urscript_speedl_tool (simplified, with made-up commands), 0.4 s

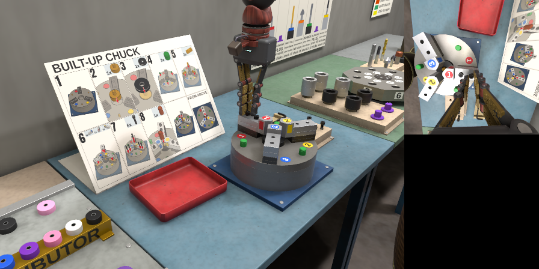R 125 357 823, 0 100 -1, -79 0 61, 12. Camera 507, 0 47 88, 100 -1 0

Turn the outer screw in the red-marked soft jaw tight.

speedl(in_tool([0.000, 0.000, -0.002, 0.00, 0.00, 0.11]), a=5)
rq_move(203)
